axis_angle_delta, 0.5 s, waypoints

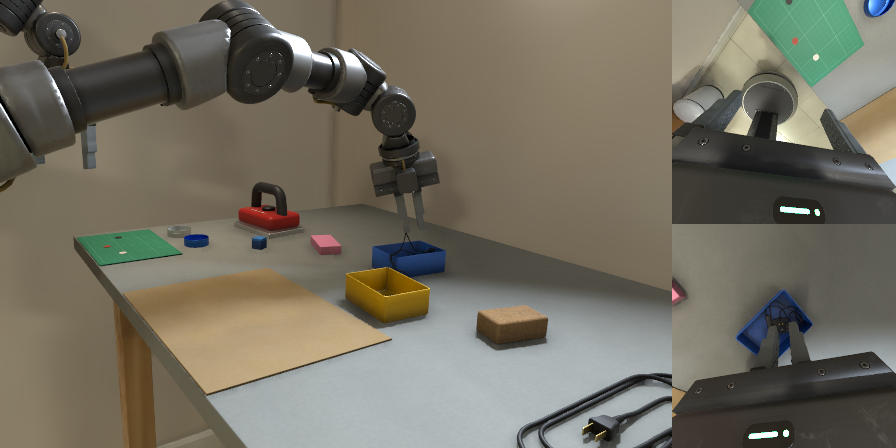R 675 -626 936, 26 -16 -95, 33 -91 25, 16. L 455 -41 1032, 0 0 -100, 0 -100 0, 110. Camera -254 -838 1153, 91 35 -23, 37 -93 3

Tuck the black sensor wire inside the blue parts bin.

right position: -1.2 0.7 1.1; rotation: -0.22 0.20 0.95 34.2; gripper: 1.9
left position: 0.0 0.0 0.0
